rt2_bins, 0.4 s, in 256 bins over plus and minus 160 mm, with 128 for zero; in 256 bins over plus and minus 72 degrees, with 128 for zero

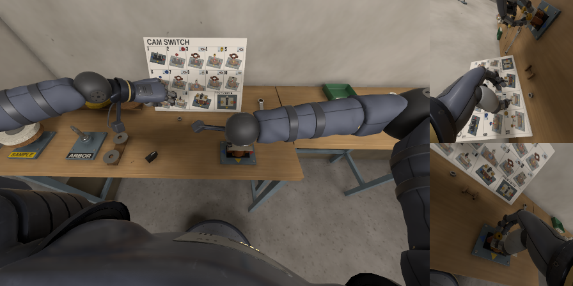R 434 39 948, 0 0 -100, 99 13 0, 18, tips 17 31 124, 26 64 125, 5 63 124, -10 43 55, -22 42 51. L 498 300 1013, 57 10 -82, -40 90 -17, 29, tips 15 -24 125, 24 -68 125, 7 -69 125, -10 -40 66, -21 -39 59. Head 14 56. Camera 119 18 1396, 54 13 -83, 24 -97 0

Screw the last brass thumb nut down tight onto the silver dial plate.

0 129 128 126 128 128 198 177 127 123 129 126 129 129 128 132 129 128 126 134 128 126 133 128 128 128 128 128 128 177 128 128 128 128 128 128 128 128 128 128 128 128 128 128 128 128 128
